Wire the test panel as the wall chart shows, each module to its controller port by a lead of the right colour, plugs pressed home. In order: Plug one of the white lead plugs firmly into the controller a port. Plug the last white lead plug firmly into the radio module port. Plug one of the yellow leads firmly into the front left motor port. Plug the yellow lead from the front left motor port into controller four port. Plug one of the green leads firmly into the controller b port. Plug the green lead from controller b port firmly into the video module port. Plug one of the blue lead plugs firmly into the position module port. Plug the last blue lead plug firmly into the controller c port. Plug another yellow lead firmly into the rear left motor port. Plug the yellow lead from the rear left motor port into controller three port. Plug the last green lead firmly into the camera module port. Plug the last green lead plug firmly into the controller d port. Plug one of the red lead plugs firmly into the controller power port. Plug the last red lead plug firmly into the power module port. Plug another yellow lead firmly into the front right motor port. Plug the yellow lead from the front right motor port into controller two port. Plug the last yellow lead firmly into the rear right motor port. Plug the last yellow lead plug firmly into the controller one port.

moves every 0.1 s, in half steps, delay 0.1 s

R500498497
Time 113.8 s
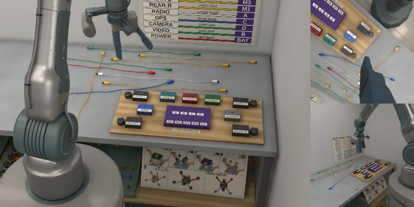C541 R466734580500600499403500477090e441616505

B501496500
B502485500
B503470500
B505456500
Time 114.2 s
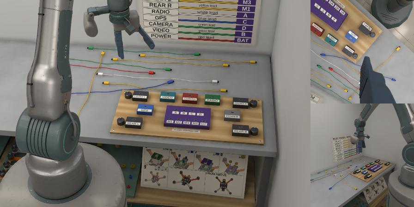C541 R469734581500600499403500477090e443616506

R506498499 B506447500
B507442501
B507443501
B506448500
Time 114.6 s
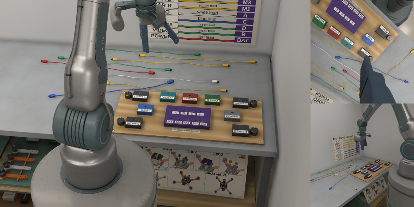C541 R491734589500600499403500476090e463616513

B505457500
B504469500
B502485500
hold
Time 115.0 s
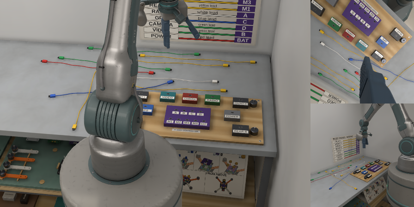C541 R507734595499600499403499476090e481616520

hold
hold
hold
hold
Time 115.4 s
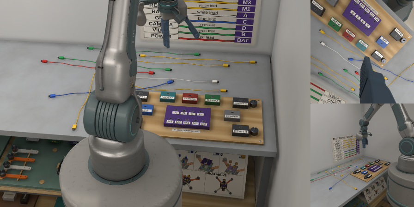C541 R506734595500600499403500476090e482616520

hold
hold
R492480501500512500500
R484464508500526500490
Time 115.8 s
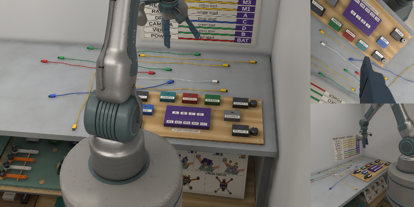C541 R506733595500600499403499477090e482616520

R468460519500538500500
R453470529497546500479
R442480537490548503500
R437488537484548505467
